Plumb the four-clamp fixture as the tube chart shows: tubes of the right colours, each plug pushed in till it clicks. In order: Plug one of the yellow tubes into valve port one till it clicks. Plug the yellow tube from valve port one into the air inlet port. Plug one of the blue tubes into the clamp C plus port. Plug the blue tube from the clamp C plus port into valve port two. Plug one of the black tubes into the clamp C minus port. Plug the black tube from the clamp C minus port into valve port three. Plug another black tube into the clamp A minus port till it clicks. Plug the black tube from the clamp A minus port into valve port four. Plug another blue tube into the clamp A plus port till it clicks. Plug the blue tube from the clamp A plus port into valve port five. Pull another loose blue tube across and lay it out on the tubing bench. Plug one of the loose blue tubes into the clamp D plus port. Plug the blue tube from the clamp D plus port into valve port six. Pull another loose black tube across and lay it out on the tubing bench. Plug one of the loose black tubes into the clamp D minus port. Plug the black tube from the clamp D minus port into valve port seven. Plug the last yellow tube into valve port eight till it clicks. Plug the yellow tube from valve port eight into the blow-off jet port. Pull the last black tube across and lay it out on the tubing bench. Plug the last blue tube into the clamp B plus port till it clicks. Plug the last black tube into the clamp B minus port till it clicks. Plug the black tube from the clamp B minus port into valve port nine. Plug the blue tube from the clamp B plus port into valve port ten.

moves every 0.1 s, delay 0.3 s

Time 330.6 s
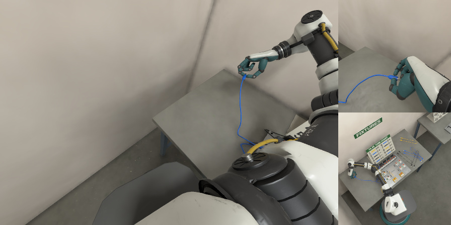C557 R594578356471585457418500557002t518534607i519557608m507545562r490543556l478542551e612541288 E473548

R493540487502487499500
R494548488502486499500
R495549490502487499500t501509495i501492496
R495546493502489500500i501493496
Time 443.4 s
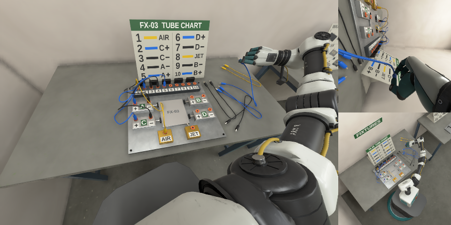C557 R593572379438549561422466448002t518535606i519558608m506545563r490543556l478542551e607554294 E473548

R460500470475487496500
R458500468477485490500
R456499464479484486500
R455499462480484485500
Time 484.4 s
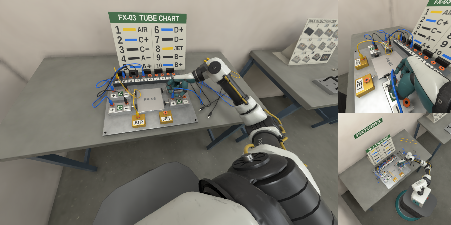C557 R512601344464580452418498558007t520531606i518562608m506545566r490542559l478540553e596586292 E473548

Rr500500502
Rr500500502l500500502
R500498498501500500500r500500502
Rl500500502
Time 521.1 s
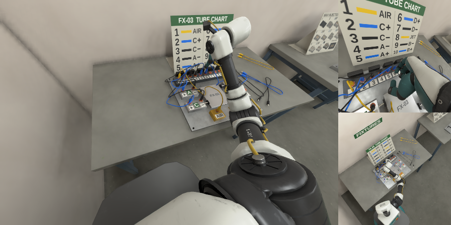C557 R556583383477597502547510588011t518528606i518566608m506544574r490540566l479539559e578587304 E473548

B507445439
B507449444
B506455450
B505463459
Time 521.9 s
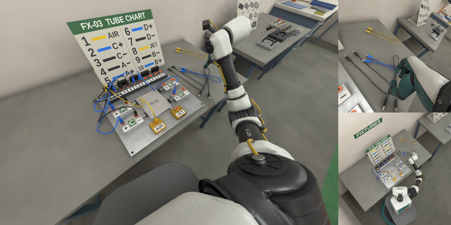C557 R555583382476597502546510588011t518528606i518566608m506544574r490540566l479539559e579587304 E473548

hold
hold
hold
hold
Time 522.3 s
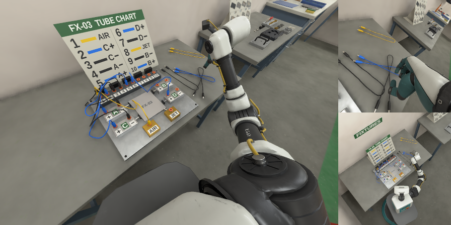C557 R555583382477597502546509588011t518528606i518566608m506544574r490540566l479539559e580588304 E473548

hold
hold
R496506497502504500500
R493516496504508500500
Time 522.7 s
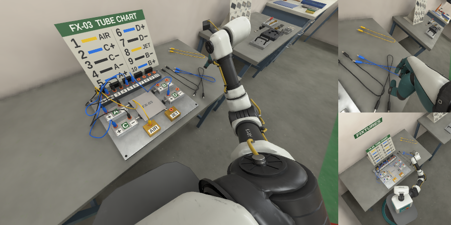C557 R556583383477597502547510588011t518528606i518566608m506544574r490540566l479539559e581587304 E473548

R490528494506512500500
R490535493508514501500
R493537493508513502500
R497534495506511502500
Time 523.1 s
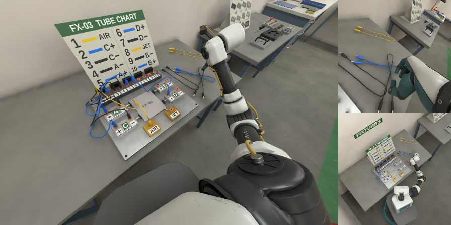C557 R554588382477597507553507585011t518528606i518566608m506544574r490540566l479539559e580590303 E473548

R500526498504507501500
R502519500
R502510500
R501504500
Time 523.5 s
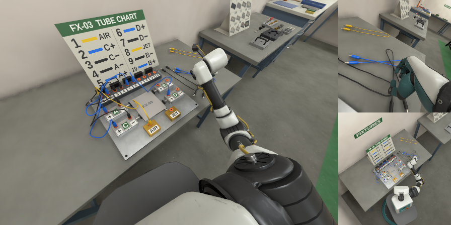C557 R552604381477595521567500574011t518528606i518566608m506544574r490540566l479539559e576604292 E473548

hold
hold
hold
R497505500t500502499i500498499
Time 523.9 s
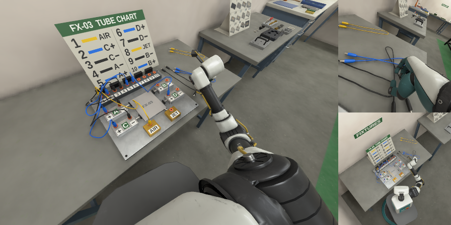C557 R552607381477595521567500574011t518528606i518566608m506544574r490540566l479539559e577604290 E473548

R495511502t501507498i501493497m500500498r500500498l500500498
R493516503t500503499i500496499m501500500r501500500l500499500
R494515503t500509497i501492497m500500498r500500498l500500498
R496513502t499498502i499502502m500500502r500500501l500500501
R499511500
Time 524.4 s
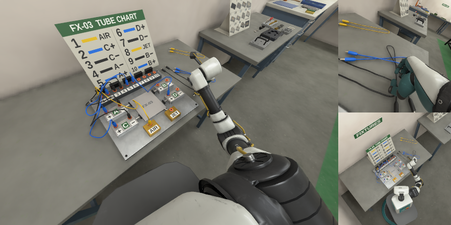C557 R551612382477595521567500574004t518533605i518561606m506544573r490540565l479539558e573607289 E473548

R500508499i499505502m500500502r500500502
R500505499t500503501i500496501
R499502499
hold
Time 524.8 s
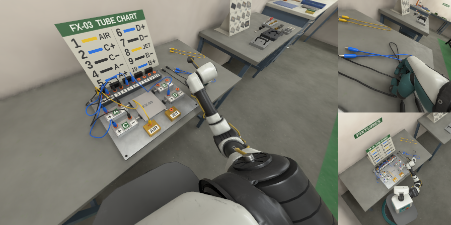C557 R550617383477595521567500574006t517532606i518563608m506544574r490540566l478539559e571609287 E473548

Rt500503500i501494500
R500500499i501494500
hold
Rt500497500i501495499
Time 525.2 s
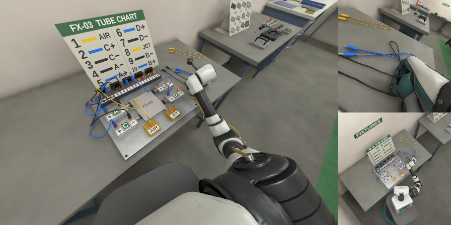C557 R550618383477595521567500574000t518536607i518557608m506544574r490540566l478539559e571610287 E473548

Rt500496500i501495499
hold
Rt501508497i501493496m500500498r500500499l501500499
R499498498t502517491i503487489m500500497r500500497l501500497
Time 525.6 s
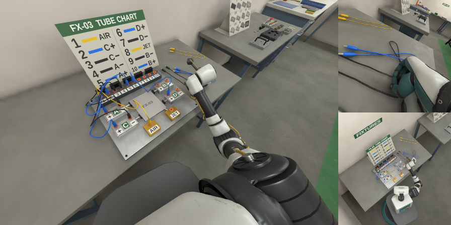C557 R550618383477595521567500574000t518536606i520550608m506544574r490540566l478539559e571610287 E473548

R499496499t503524486i504482484m500500497
R499493499t503524485i505481483m500500497r500500497
R499489499t503522486i505482484m500500497r500500497l501500498
R500485499500500500500t503518489i504484487m500500497l501500498
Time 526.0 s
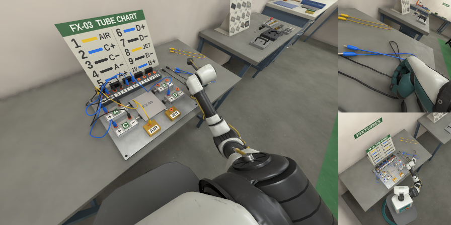C557 R550618383477595521567500574000t518536606i519549608m506544572r490540564l479539558e571610287 E473548

R500483499t502514492i503488490m500500497r500500497l500500498
R500483499t501513493i502489491m500500497r500500497l500500498
R499488499m500500497l500500498
R499493499m500500497r500501497l500501498
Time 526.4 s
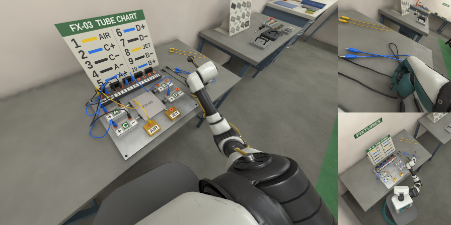C557 R550613383477595521567500574000t518537607i519550608m506544568r490540561l479539555e571608289 E473548

Ri502489491m500500497l500501498
hold
Rm500501498r499501499l500501499
hold
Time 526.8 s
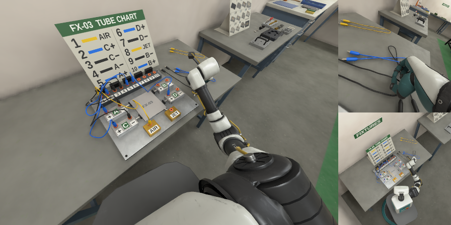C557 R550611383477595521567500574000t518538607i520550609m506544565r490541557l479540552e571607290 E473548

Rr500501499l500501499
R501498499r500502499
hold
hold
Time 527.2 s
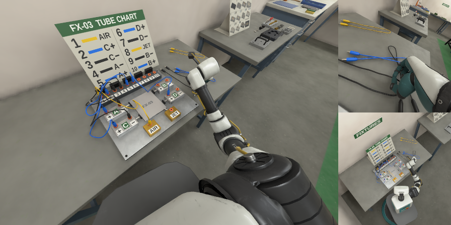C557 R550611383477595521567500574000t518538607i519550609m506545563r490541557l478541551e571607290 E473548

hold
hold
hold
hold
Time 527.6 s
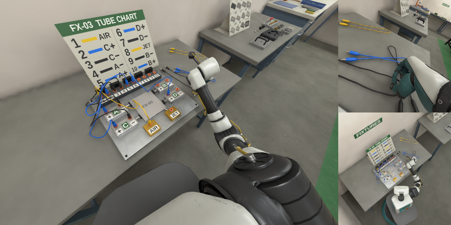C557 R550611383477595521567500574000t518538607i519550609m506545563r490543556l478542551e572607290 E473548

R496486501503499501500
R493472503507498502500
R489456507511497503500
R486447508514496503500
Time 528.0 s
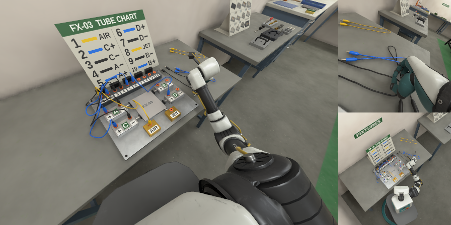C557 R550610383477595522567500574000t518538607i519550609m506545563r490543556l478542551e572607291 E473548

R484440510516496505500
R483437510517496506500
R485435510517497507500
R487436510517497507500
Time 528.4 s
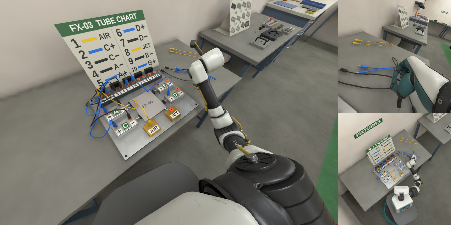C557 R545590388471588537564489576000t518538607i519550609m506545563r490543556l478542551e571603296 E473548

R489435510517498507500
R490435511517499508500
R491436512517499510500
R492438515516499511500
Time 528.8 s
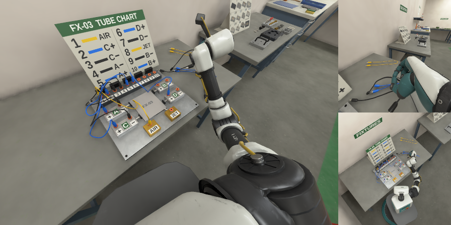C557 R540567393462576553562478575000t518538607i519550609m506545563r490543556l478542551e568599302 E473548

R490441522514499514500t502515492i503487490
R486447529511499516500t502517490i503485488
R481461541505499517500t503519488i504483486
R477477551500500517500t503521486i505481484
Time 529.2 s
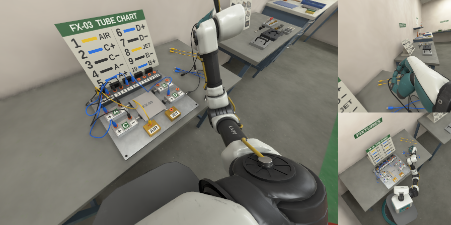C557 R535538401450553568565471570000t518538607i519550609m506545563r490543556l478542551e558590313 E473548

R474490556497501516500t503523484i505480482
R474496557497501514500t504523483i506479481
R476499551498501512500
R479500545499500510500t504523483
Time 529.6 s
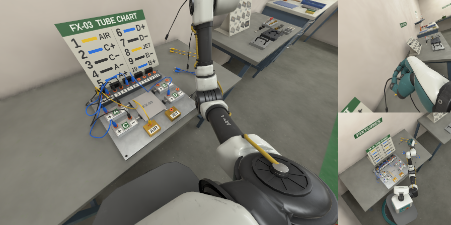C557 R528526418440540569570483570000t517538607i519550609m506545563r490543556l478542551e545580320 E473548

R480501540498501509500
R482501531495501507500
R482502524493501506500
R485505521499500508500
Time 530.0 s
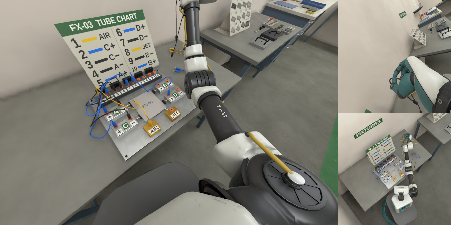C557 R518526439434532568571497570000t517538607i519550609m506545563r490543556l478542551e532565325 E473548

R489511521508500510500
R495527518508501512500
R501541513504502513500
R513551506498503502500
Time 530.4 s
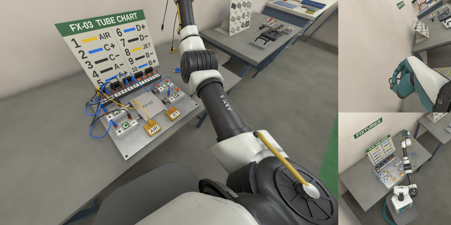C557 R512527450431527567571507570000t517538607i519550609m506545563r490543556l478542551e526548327 E473548

R525553501494504488500t504521485i505481483
R534549495491506480500t503517489i504484487m500501499r500501499l500501499
R539546491488507479500t502512492i503488491
R541545486485508481500
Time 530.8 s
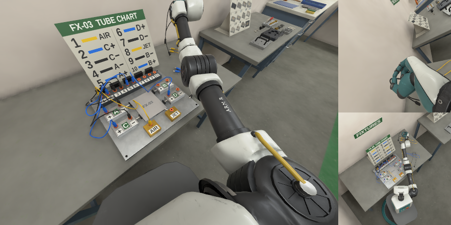C557 R516547456432523570573509568000t517538607i519550609m506545563r490543556l478542551e528554326 E473548

R541542482482509484500t502514491i503486489l500500501
R542542479481509487500t503517489i504484487m500499501
R542541478482509488500t503519488i504483486r500500501
R542541477483509489500t503521486i504481484
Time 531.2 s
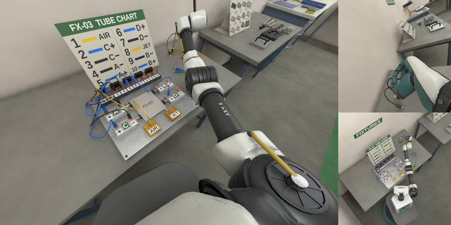C557 R533567452450553568581501559000t517538607i519550609m506546562r490544555l478542550e533563326 E473548

R542540475483508491500t504523484i505479482
R543539475484508492500t504524483i505479481
R543540474484508492500t504522485i505480483
R542539474486508492500t504522484i505480482
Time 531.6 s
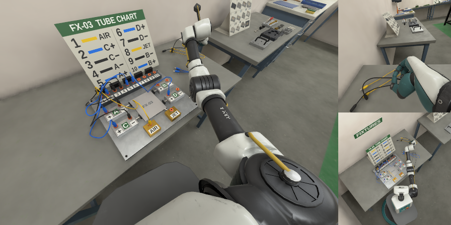C557 R548583444465573559587502549000t517538607i519550609m507545563r490544556l478542551e537568324 E473548

R542540474487507493500t503520486i504482484r500500499
R539536476489507494500t502516490i503485488m500501499l501500499
R534532478490506495500t502512493i503488491
R527524482492504496500
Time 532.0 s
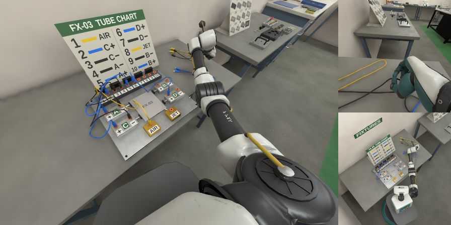C557 R567601434480587545592501539000t517538607i519550609m507545563r490544556l478542551e544574322 E473548

R520517486494503497500
R512509491t502513492m500499501l500500501
R506504494498501499500
hold
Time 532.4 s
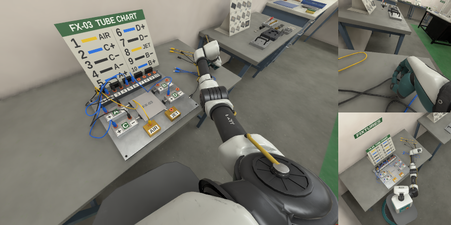C557 R581615425489593534595500532000t517538608i519550609m507546562r490544555l478542550e550578320 E473548

hold
R499498498
hold
hold
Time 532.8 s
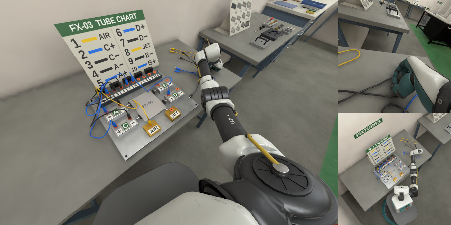C557 R583617424490594532595500531000t517538607i519550609m507545562r490544555l478542551e551578320 E473548

hold
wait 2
R499497497
R499497496
hold
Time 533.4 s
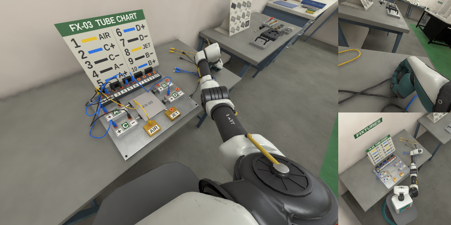C557 R583617424490594532595500531000t517538607i519550609m507545562r490544555l478542551e550578320 E473548

hold
R500497498
hold
hold
